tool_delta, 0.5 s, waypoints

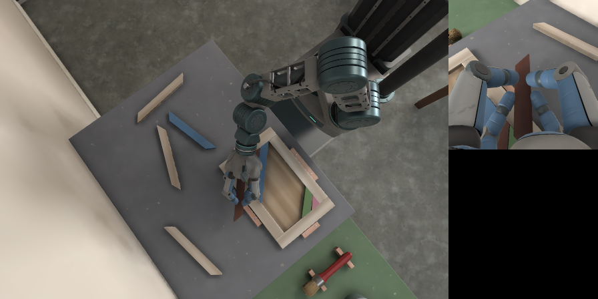R 49 929 24, -7 60 -80, -66 57 49, 30, tips 0 -22 154, 19 0 153, 0 27 157, -29 0 157. Base. Camera 1878, 0 98 18, 100 0 0

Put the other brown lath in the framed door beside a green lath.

R405422504500500500485t500501500i500500500m500489496r511500496 B501500499
